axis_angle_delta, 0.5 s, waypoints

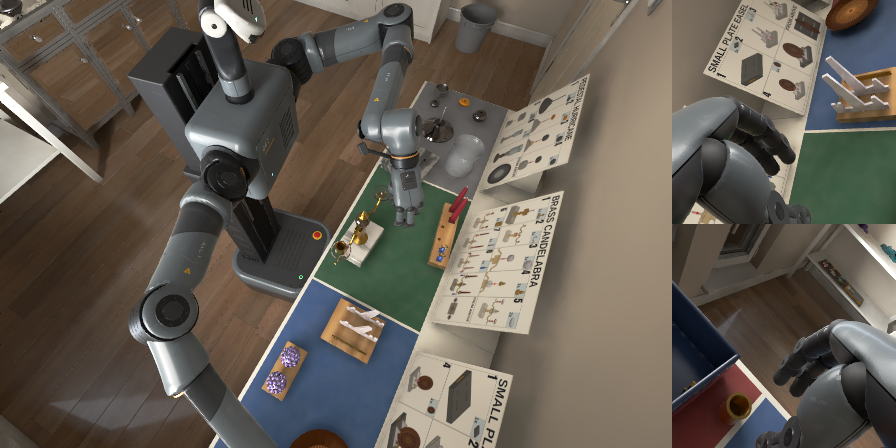R 268 -763 109, 0 0 -100, -100 -8 0, 44, tips 17 17 124, 26 77 125, 6 77 125, -13 40 67. L 483 -87 283, 3 5 -100, -50 86 2, 39, tips 17 -19 124, 26 -74 125, 6 -75 125, -13 -40 66. Base. Camera 459 -513 996, -14 43 -89, 95 31 0

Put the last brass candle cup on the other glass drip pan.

right position: -1.3 -1.9 -3.6; rotation: -0.05 0.00 -1.00 5.8; gripper: 4.4; thumb: 0.0 0.0 0.0; index: 0.0 0.1 0.0; middle: 0.0 0.0 -0.1; ring: 0.0 0.0 0.0
left position: 0.0 0.0 0.0; rotation: 0.49 0.86 -0.17 0.1; gripper: 3.9; thumb: 0.0 0.0 0.0; index: 0.0 0.0 0.0; middle: 0.0 0.0 0.0; ring: 0.0 0.0 0.0
base: 0.0 0.0 0.0
